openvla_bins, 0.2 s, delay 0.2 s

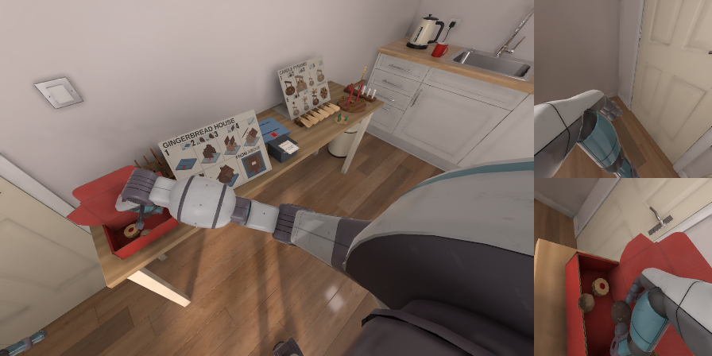R -456 123 748, 2 39 92, -100 -7 5, 26, tips 24 26 134, 25 89 135, 9 56 79. L -615 411 451, -21 18 96, 88 -39 27, 119, tips 21 14 152, 30 -130 154, 6 -130 154. Base. Camera 1508, 0 -66 -76

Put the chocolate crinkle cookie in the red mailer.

129 138 140 127 130 129 23 128 128 128 128 128 128 128 128 128 128 128 128 128 128 128 255 128 128 128 128 128 128 128 128 128 128 128 128
